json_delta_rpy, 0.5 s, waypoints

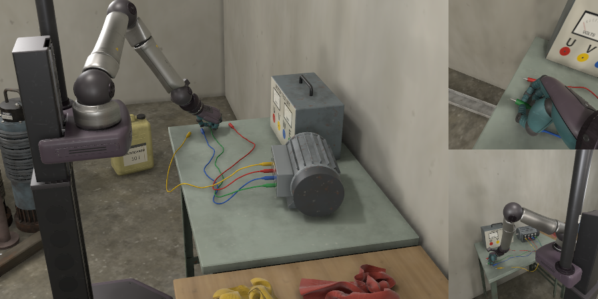R 463 380 6, 0 39 -92, 100 -1 0, 0, tips 19 35 106, 19 55 108, 7 44 64, -10 41 57, -22 42 52. Base. Camera 141 -1697 1010, 16 87 -46, 98 -19 -2

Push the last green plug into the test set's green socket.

{"arm": {"position": {"x": 26.7, "y": -67.0, "z": 69.2}, "rotation": {"roll": 0.3, "pitch": 5.4, "yaw": -19.7}, "thumb": {"thumb_x": 0.0, "thumb_y": 11.9, "thumb_z": -6.9}, "index": {"index_x": 3.0, "index_y": -14.1, "index_z": -8.9}, "middle": {"middle_x": 0.0, "middle_y": 1.0, "middle_z": -1.7}, "ring": {"ring_x": -0.6, "ring_y": 2.8, "ring_z": -1.9}, "little": {"little_x": 0.1, "little_y": 0.8, "little_z": -1.9}}, "base": {"forward": 0.0, "left": 0.1, "turn_left": 0.0}}
